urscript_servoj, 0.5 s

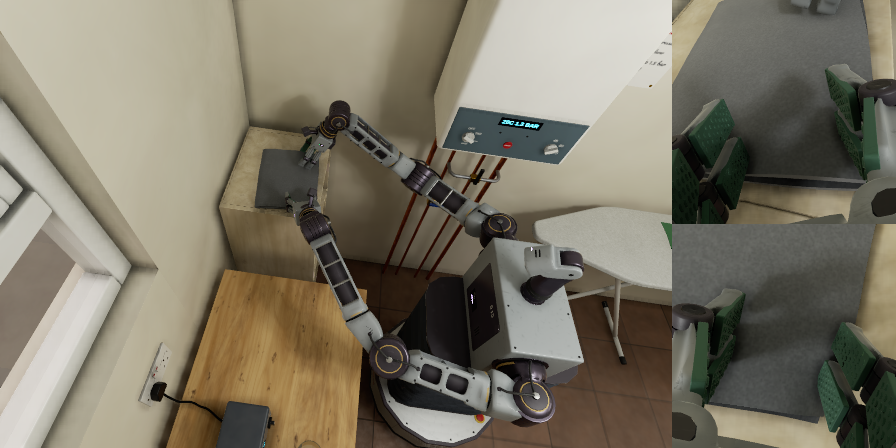R joints 72 46 -27 70 -126 101 0, 725 -504 1050, 45 3 -89, 6 -100 0, 63. L joints 84 -7 -63 53 -97 48 -17, 715 -298 1056, 34 -81 -47, -92 -38 -1, 66. Torso joints 203. Camera 582 482 2050, 0 -57 -82, -99 -12 8
servoj([1.2555, 0.8086, -0.4752, 1.2155, -2.1955, 1.7692, -0.0066]) # right
rq_move(111) # right
servoj([1.4698, -0.1191, -1.0980, 0.9183, -1.6902, 0.8314, -0.3014]) # left
rq_move(104) # left
set_torso([0.203])

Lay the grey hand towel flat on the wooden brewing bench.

servoj([1.2404, 0.8017, -0.4800, 1.2571, -2.1915, 1.7784, 0.0333]) # right
rq_move(160) # right
servoj([1.4847, -0.1611, -1.0821, 0.8188, -1.6602, 0.8415, -0.3731]) # left
rq_move(158) # left
